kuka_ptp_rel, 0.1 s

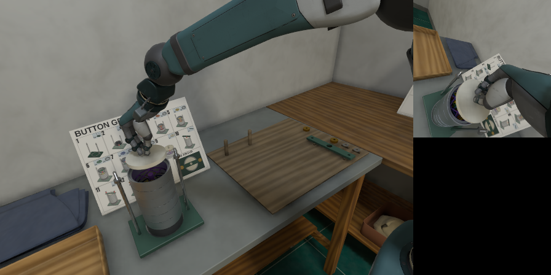R joints -14 19 91 32 0, 644 164 283, 0 0 -100, 97 25 0, 3, tips 16 37 124, 22 52 124, 3 57 126. Torso joints 592. Base. Camera 177 376 586, 63 -58 -51, -72 -68 -11

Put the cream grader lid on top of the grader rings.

PTP_REL {A1 -0.09, A2 0.23, A3 -0.02, A4 0.01, A5 -0.39}
GRIP(0.0)
